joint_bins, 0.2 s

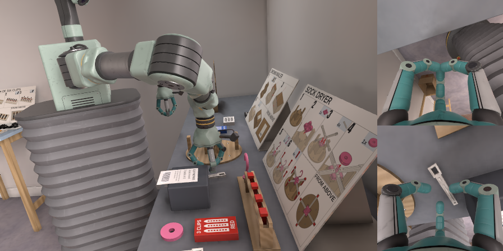R joints 94 59 -124 123 -127 75 26, 375 -298 34, 0 1 -100, -93 -35 0, 40, tips 0 -27 133, 24 14 133, -25 14 132. L joints 87 46 -100 136 -131 100 -39, 346 179 108, 0 0 -100, -16 -99 0, 0, tips 0 8 133, 7 -4 134, -7 -3 134. Torso joints 379. Base. Camera 138 -1005 431, 24 92 -31, 95 -29 -12

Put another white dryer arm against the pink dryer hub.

128 128 128 128 128 128 128 73 128 122 130 128 128 128 128 128 128 128 128 128 128 128 128 128 1 128 128 128 128 128 128 128 128 128 128 128 128 128
